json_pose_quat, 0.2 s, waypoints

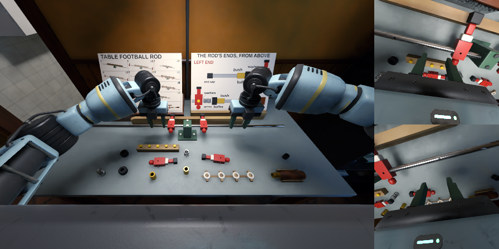R 488 -223 1031, 1 0 -100, 0 -100 0, 48. L 513 135 1009, 1 0 -100, 0 -100 0, 46. Base. Head 0 46. Camera 113 0 1429, 69 0 -72, 0 -100 0
{"right": {"position": [0.488, -0.223, 1.031], "rotation": [0.000, 1.000, -0.002, 0.003], "gripper": 0.048}, "left": {"position": [0.513, 0.135, 1.009], "rotation": [0.001, 1.000, 0.002, 0.006], "gripper": 0.046}, "base": [0.000, 0.000, 0.000], "head": [-0.001, 0.807]}

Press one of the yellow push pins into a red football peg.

{"left": {"position": [0.482, 0.175, 0.990], "rotation": [0.001, 1.000, 0.002, 0.005], "gripper": 0.031}}
